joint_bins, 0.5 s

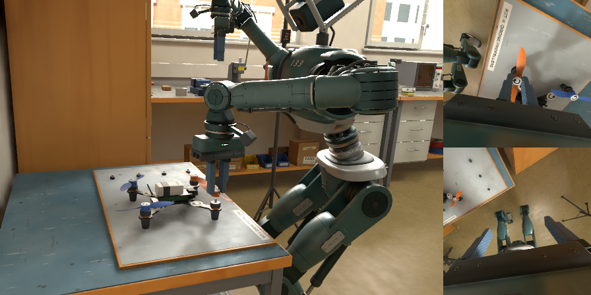R joints 139 32 -98 104 -46 98 -108, 338 -100 1101, 0 0 -100, 0 -100 0, 110. L joints 116 80 -121 113 -89 82 -34, 385 388 826, 1 0 -100, 91 41 1, 19. Torso joints 273. Base. Camera 488 1232 1138, -13 -96 -25, -99 12 5

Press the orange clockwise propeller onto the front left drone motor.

128 128 128 128 128 128 128 255 127 128 128 128 127 126 128 0 128 128 128 128
